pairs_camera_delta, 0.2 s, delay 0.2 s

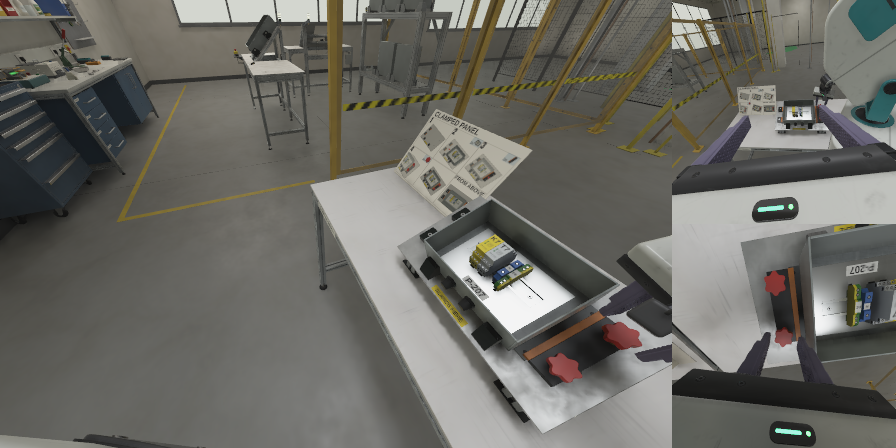R 430 156 325, 39 56 73, -10 -76 64, 50. L -200 -82 39, 84 -10 54, 50 57 -66, 128. Base. Camera 549, 0 -73 -68

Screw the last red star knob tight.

R: position x=-6 y=-7 z=-9 rotation rx=-0.2 ry=+0.0 rz=+0.0 | L: position x=+0 y=+0 z=+0 | base forward=+0 left=+0 turn_left=+0.0
